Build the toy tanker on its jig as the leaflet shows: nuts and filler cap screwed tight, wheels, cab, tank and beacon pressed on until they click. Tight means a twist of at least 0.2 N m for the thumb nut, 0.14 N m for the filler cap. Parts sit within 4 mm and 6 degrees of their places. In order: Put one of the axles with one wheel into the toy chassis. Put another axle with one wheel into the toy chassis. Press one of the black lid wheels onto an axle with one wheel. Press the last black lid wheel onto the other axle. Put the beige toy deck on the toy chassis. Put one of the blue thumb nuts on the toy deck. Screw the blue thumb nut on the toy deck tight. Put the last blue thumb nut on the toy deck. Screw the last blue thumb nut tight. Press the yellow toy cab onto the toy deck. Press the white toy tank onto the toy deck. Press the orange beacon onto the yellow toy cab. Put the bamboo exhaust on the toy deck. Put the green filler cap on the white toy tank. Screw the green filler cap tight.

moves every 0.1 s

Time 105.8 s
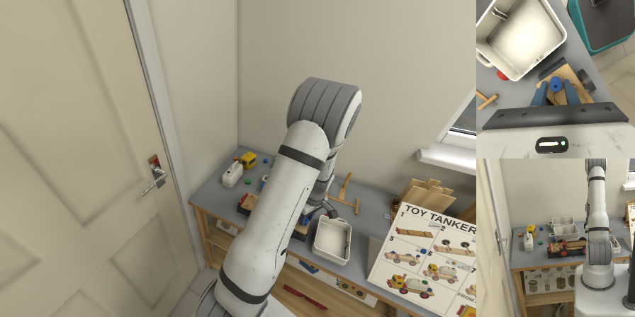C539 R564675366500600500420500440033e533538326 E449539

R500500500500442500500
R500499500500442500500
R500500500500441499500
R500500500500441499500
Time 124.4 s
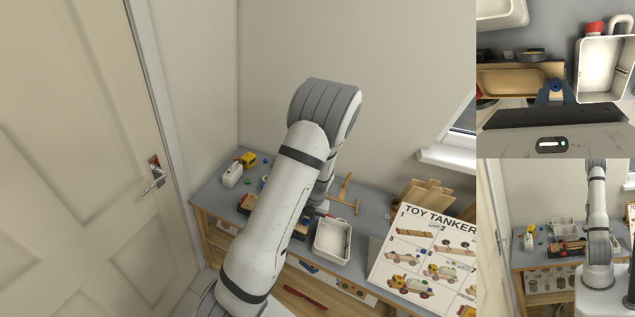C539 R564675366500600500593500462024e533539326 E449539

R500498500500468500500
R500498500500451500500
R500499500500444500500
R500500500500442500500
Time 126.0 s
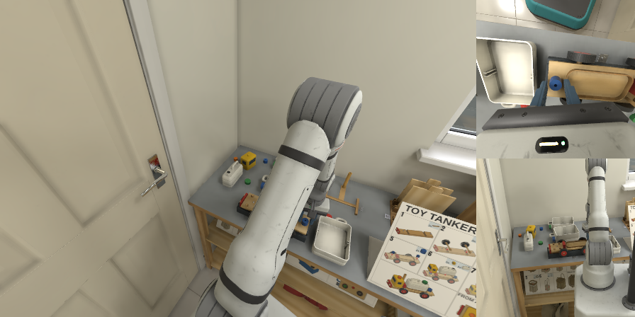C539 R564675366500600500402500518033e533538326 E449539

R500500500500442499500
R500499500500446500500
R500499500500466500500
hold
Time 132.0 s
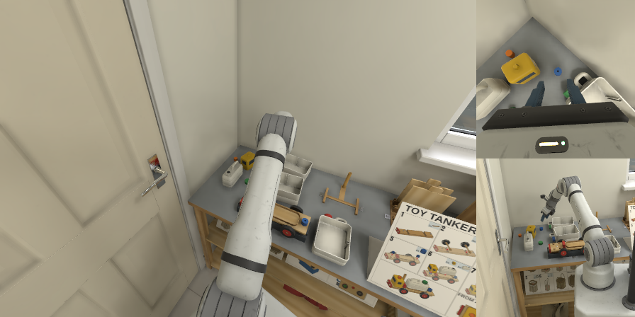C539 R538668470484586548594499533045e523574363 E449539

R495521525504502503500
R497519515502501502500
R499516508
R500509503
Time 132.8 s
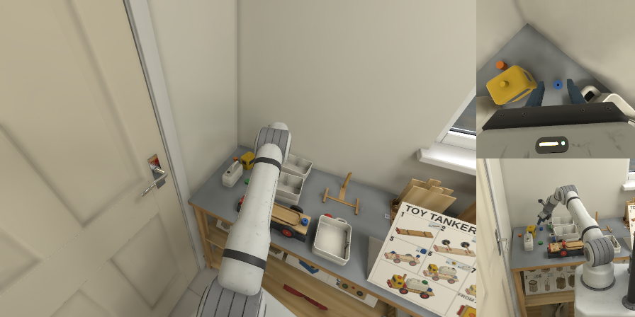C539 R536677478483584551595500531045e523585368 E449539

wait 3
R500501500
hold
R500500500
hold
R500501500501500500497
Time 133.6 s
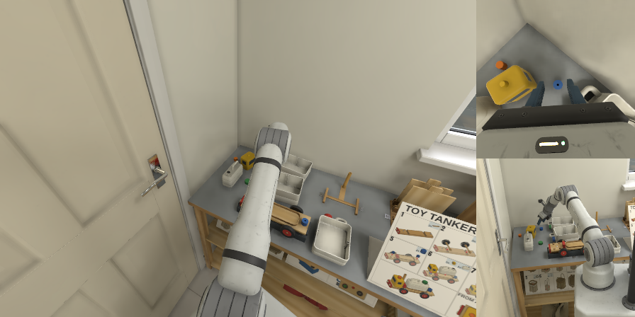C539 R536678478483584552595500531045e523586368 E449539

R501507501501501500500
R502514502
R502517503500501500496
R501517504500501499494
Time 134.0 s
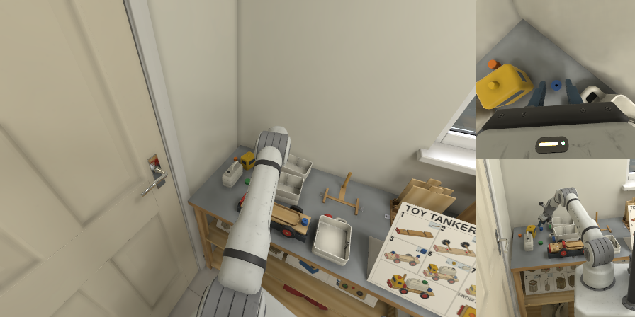C539 R537684479484584552596500530036e524589370 E449539

R500515504
R499513504
R499510503
R499506502
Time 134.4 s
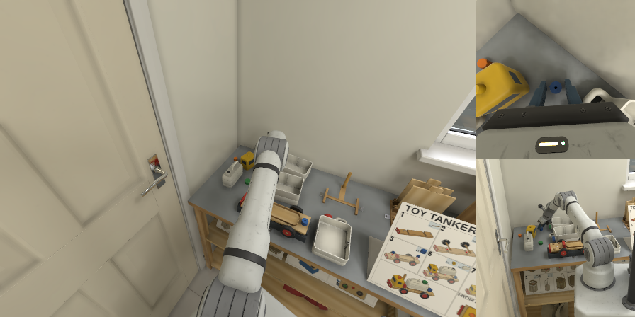C539 R537689480485584552596499529036e523595371 E449539

R500503501
R500501500501500500477
R500500500
hold
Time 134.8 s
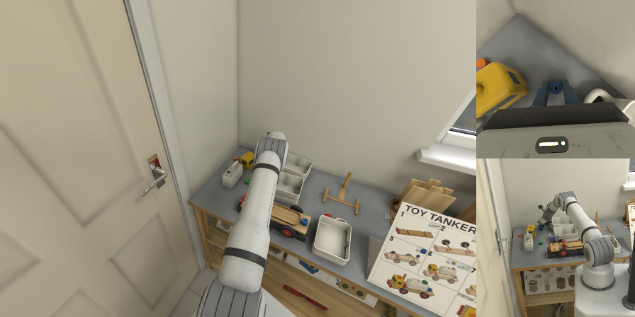C539 R537689481485583553596499529028e523595371 E449539

hold
hold
hold
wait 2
R500486498
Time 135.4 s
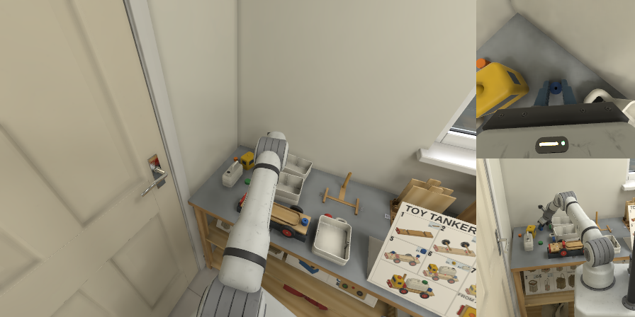C539 R537689480485583553596499529023e523595371 E449539

R500471495499499500500
R499459484500497500500
R498456471500496500500
R494460459500495500500
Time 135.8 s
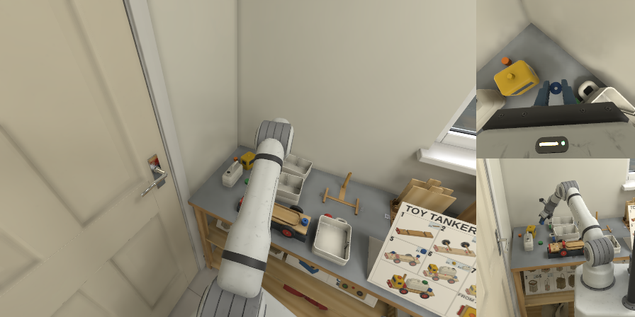C539 R536674474483583553595499533023e523579366 E449539

R489470451500495500500
R484481446499495500500
R482487442499495500500
R480492440499495500500
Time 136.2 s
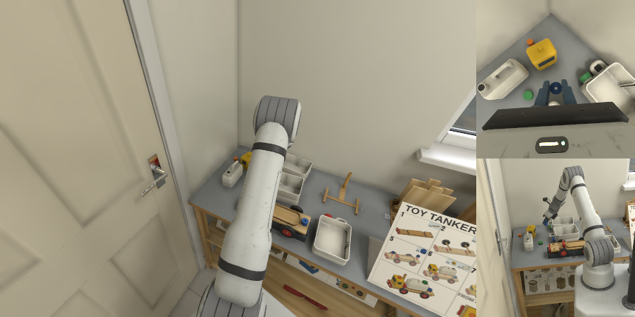C539 R530664451480583552592498539023e520556352 E449539

R478495439499495500500
R478497439500496500500
R478498439500496500500
R480500440499496500500
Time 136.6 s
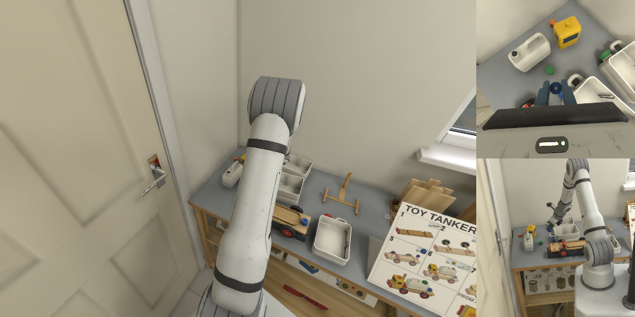C539 R520662422476583551589498545023e516542339 E449539

R482501443499495500500
R485503448499495501500
R489506454500496501500
R493510463500497500500
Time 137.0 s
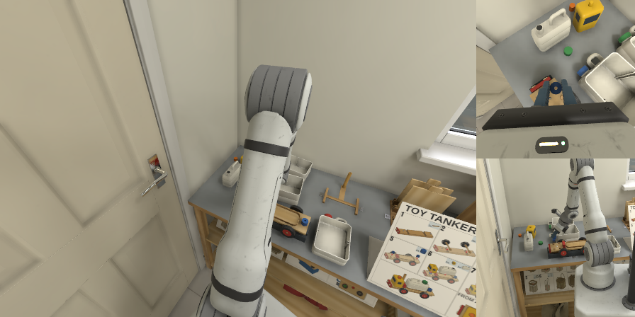C539 R515664400473583549586498551023e515534329 E449539

R495513472499497500500
R497514484499498500500
R499513493
R500509498
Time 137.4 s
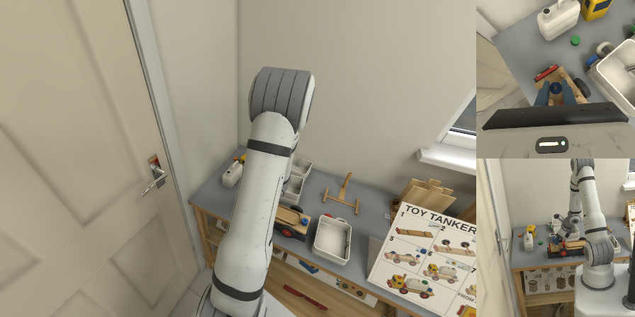C539 R514669394472583548585498553023e516535330 E449539

R500504500
hold
hold
R500500500
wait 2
R499501501
R499503502
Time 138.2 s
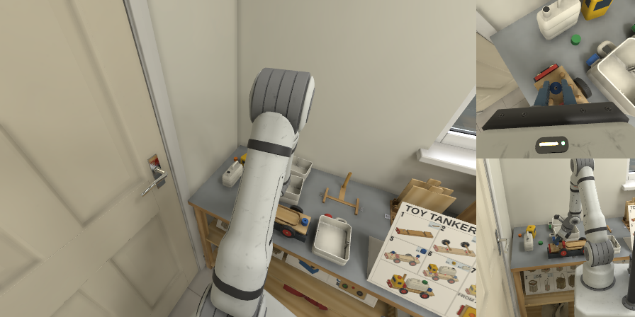C539 R513670394472583548585498552023e517536331 E449539

R500504503499501500500
R500504502
R500504500500500500500
R500504499
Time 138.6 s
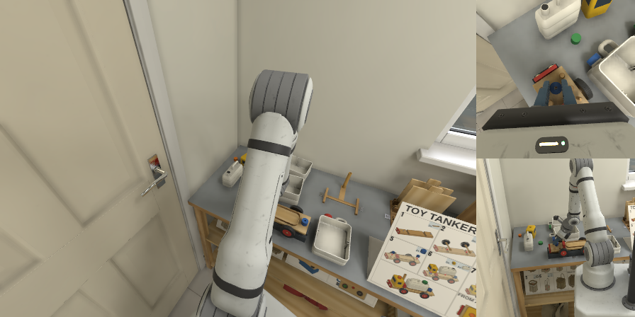C539 R513672395472583548585499552023e517537333 E449539

R500504500
R500504500
R500504500
R500500500
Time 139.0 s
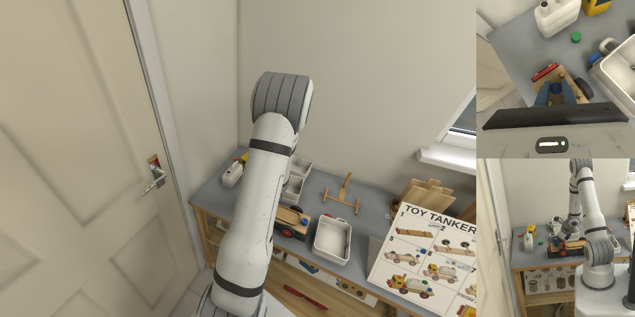C539 R513673395472583548585499552023e518538334 E449539

hold
hold
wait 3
R499500500500500500510
hold
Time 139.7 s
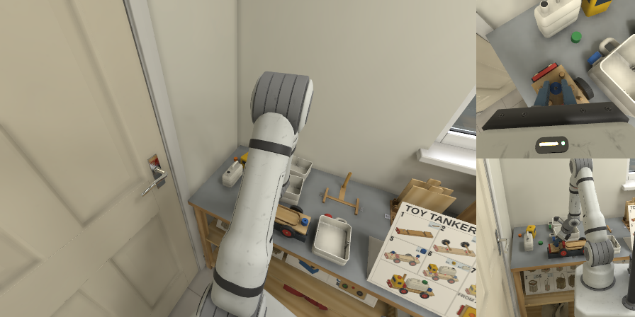C539 R514673395472583548586499552023e518538334 E449539

hold
hold
hold
R500500499495500498500
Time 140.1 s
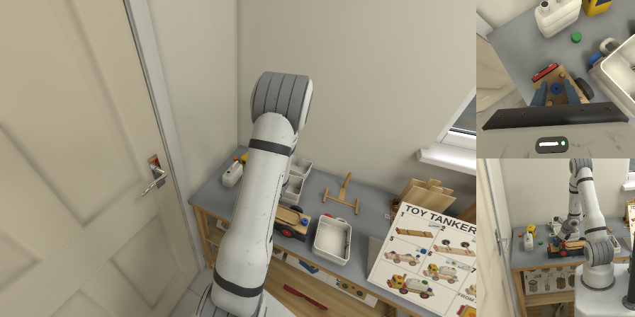C539 R513673395472584547585499552033e517538334 E449539

R500501499489499494500
R500501500489492492500
R500500500492482493500
R501501499493475494500
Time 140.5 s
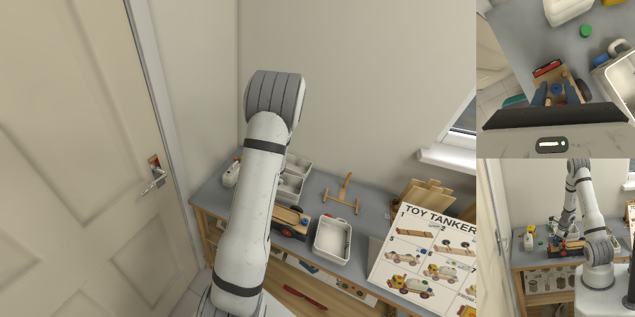C539 R513674394475592530574499567033e514538334 E449539

R501501498493472493500
R500502498492464490500
R500502497492455487500
R502502497494451484500
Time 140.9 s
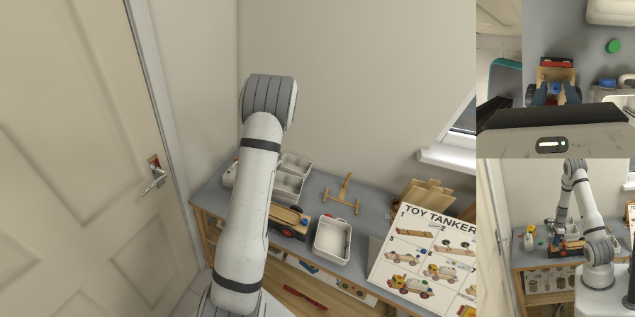C539 R513674394479597509534499594033e512540338 E449539

R502502498497450483500
R502501499500449485500
R502500500502449490500
R501500500502450495500
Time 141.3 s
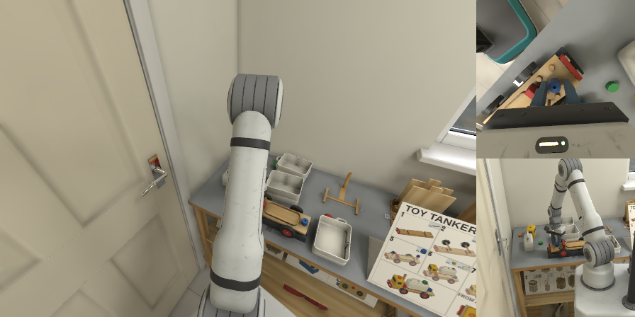C539 R515675393499600500450500587033e507541340 E449539

R500500500501450498500
R500500500500450499500
R500500500500450500500
R500500500500450500500
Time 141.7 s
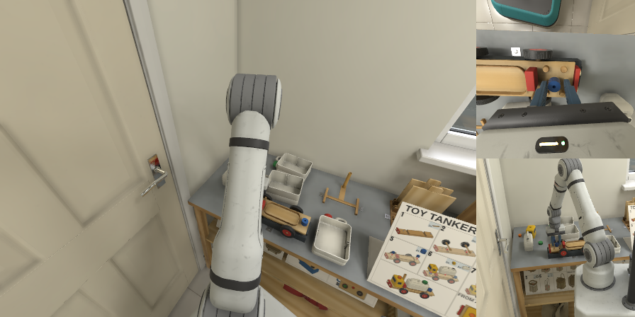C539 R514675393500600500404500528033e506540340 E449539

R500500500500450500500
R500500500500450500500
R500499500500449500500
R500499500500449500500
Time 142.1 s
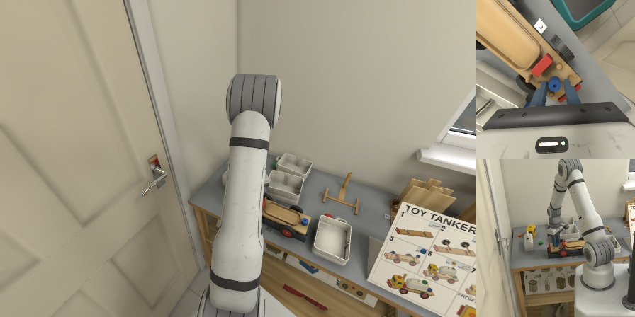C539 R514675393500600500411500454033e506540340 E449539

R500500500500450500500
R500500500500450500500
R500500500500449500500
R500500500500449500500
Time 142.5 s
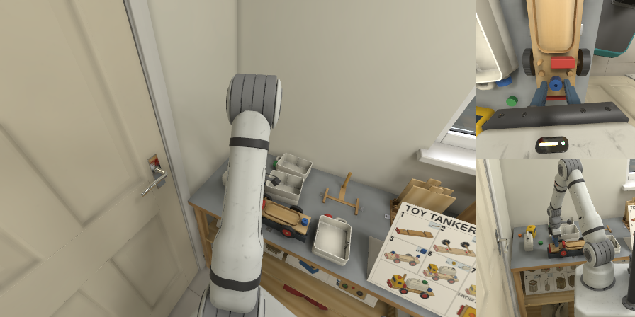C539 R514675393500600500468500405033e506540340 E449539

R500500500500450500500
R500500500500450500500
R500500500501449500500
R500500500501449500500
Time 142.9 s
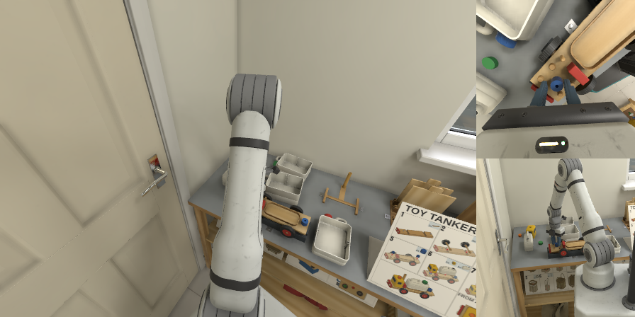C539 R514675393500600500543500410033e506540340 E449539

R501499500500450500500
R500499500500450499500
R500500500500452500500
R500500499500468500500
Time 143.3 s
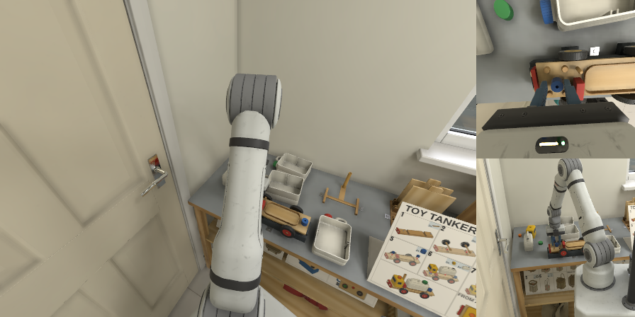C539 R515675393500600500591500460033e506540340 E449539

hold
hold
hold
R501500500500500500483
R502501500500501500500
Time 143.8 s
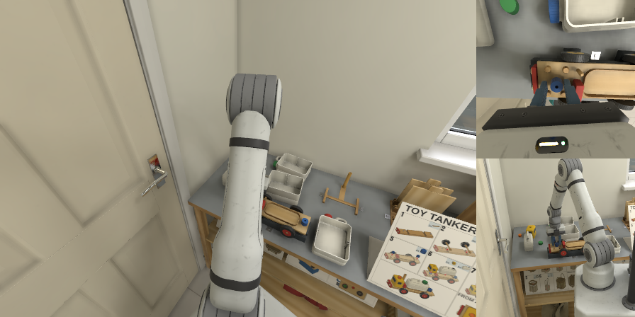C539 R515675393500600500593500464033e506540340 E449539

R501501500500506500500
R500500500500514500500
R500500500500530500500
R500500500500546500500
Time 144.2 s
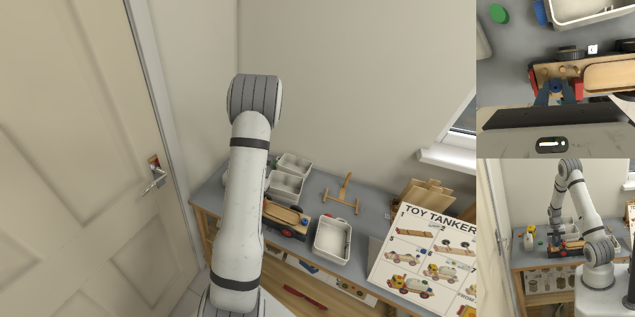C539 R515675393500600500582500442024e506540340 E449539

R500500500500553500500
R499500500500554500500
R499500500500555500500
R499500500500555500500
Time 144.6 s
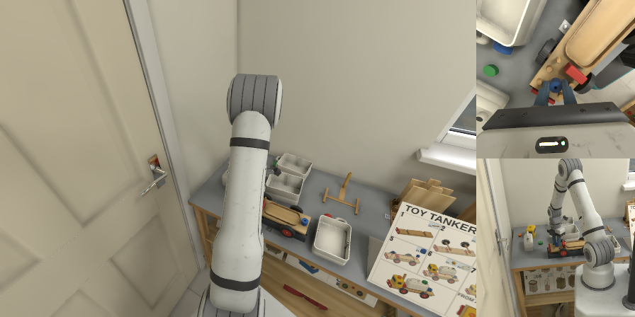C539 R515675393500600500514500401024e506540340 E449539

R499500501500554500500
R499500501500554500500
R499500501500554500500
R499500501500554500500
